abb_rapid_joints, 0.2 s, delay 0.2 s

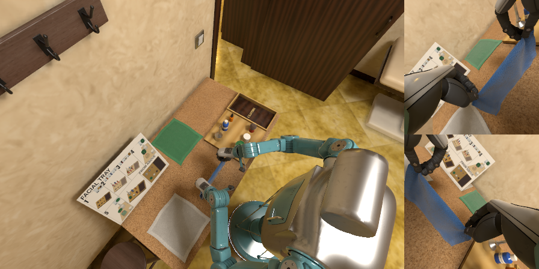R joints 34 19 -45 113 13 -90 40, 463 -77 159, -1 0 -100, 98 19 -1, 0, tips 17 43 123, 21 57 125, 5 52 123. L joints 34 26 -43 115 19 -87 38, 465 116 158, 0 1 -100, -98 21 0, 0, tips 16 -45 122, 21 -56 126, 4 -52 123. Torso joints 389. Base. Camera 345 328 1223, 25 -39 -89, -83 -56 1
T_ROB_R: MoveAbsJ [34.3,18.7,-45.4,112.7,13.0,-90.2,39.6], vmax, fine, tool0;
T_ROB_R: g_MoveTo 0.0;
T_ROB_R: Set_thumb [16.9,42.7,122.6];
T_ROB_R: Set_index [21.2,56.6,125.3];
T_ROB_R: Set_middle [5.2,52.4,123.3];
T_ROB_L: MoveAbsJ [33.6,26.1,-43.2,115.2,18.7,-86.6,37.8], vmax, fine, tool0;
T_ROB_L: g_MoveTo 0.0;
T_ROB_L: Set_thumb [15.8,-44.5,122.2];
T_ROB_L: Set_index [20.9,-56.1,125.5];
T_ROB_L: Set_middle [4.4,-52.1,123.4];
Set_torso [388.8];
Set_base [0.0,0.0,0.0];

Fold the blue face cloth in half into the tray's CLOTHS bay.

T_ROB_R: Set_thumb [20.5,75.0,103.9];
T_ROB_R: Set_index [19.4,30.6,112.2];
T_ROB_R: Set_middle [5.2,43.4,118.5];
T_ROB_L: Set_thumb [20.0,-75.7,103.9];
T_ROB_L: Set_index [19.4,-30.2,112.5];
T_ROB_L: Set_middle [5.2,-44.2,118.9];
